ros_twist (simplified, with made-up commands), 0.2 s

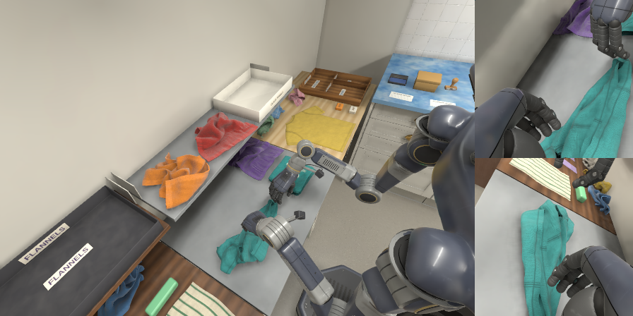R 456 -67 125, 0 0 -100, 35 94 0, 40, tips 15 19 124, 21 74 125, 4 74 125, -13 75 122, -28 77 109. L 452 152 188, 1 1 -100, -87 50 0, 35, tips 15 -22 124, 21 -72 125, 4 -72 125, -13 -72 122, -28 -74 109. Base. Camera 250 497 978, 43 -56 -71, -84 -54 -8

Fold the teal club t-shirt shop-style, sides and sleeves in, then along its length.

right_twist: {linear: {x: 0.033, y: 0.076, z: -0.057}, angular: {x: 0.00, y: 0.00, z: 0.51}}
right_gripper: {position: 0.040}
right_thumb: {thumb_x: 0.000, thumb_y: 0.000, thumb_z: 0.000}
right_index: {index_x: 0.000, index_y: 0.000, index_z: 0.000}
right_middle: {middle_x: 0.000, middle_y: 0.000, middle_z: 0.000}
right_ring: {ring_x: 0.000, ring_y: 0.000, ring_z: 0.000}
right_little: {little_x: 0.000, little_y: 0.000, little_z: 0.000}
left_twist: {linear: {x: 0.000, y: 0.000, z: 0.000}, angular: {x: 0.00, y: 0.00, z: 0.00}}
left_gripper: {position: 0.035}
left_thumb: {thumb_x: 0.000, thumb_y: 0.000, thumb_z: 0.000}
left_index: {index_x: 0.000, index_y: 0.000, index_z: 0.000}
left_middle: {middle_x: 0.000, middle_y: 0.000, middle_z: 0.000}
left_ring: {ring_x: 0.000, ring_y: 0.000, ring_z: 0.000}
left_little: {little_x: 0.000, little_y: 0.000, little_z: 0.000}
cmd_vel: {linear: {x: 0.000, y: 0.000}, angular: {z: 0.00}}
